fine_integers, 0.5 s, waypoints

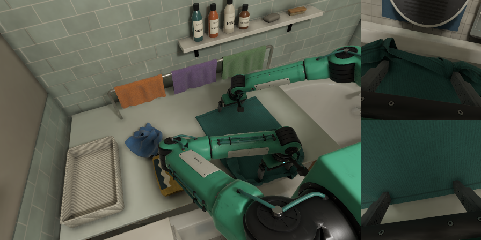R 738 1 17, 32 0 -95, 0 100 0, 110. L 337 3 19, -1 0 -100, 0 100 0, 110. Base. Camera 32 381 820, 66 -10 -74, -28 -95 -13
73831,112,1654,12,28197,-6,10996,33681,269,1909,54,-31296,34,10999,0,0,0

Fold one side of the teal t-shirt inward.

81911,153,1419,12,28206,-40,11000,33725,267,1892,54,-31292,39,11000,-1,-3,3
